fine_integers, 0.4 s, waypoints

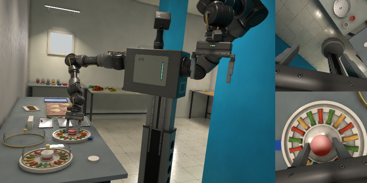R 278 -440 40, 34 19 -92, 49 -87 0, 60. L 488 403 486, 0 0 -100, 0 -100 0, 110. Base. Camera 1261 544 509, -87 -47 -13, -49 87 9
27840,-43982,4033,-28895,-7539,-5806,5951,48812,40329,48566,31414,-14,-11,11000,0,0,0

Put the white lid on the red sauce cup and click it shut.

29200,-41434,7148,-28945,-7415,-5842,5951,48810,40346,48564,31413,-14,-9,11000,1,0,1
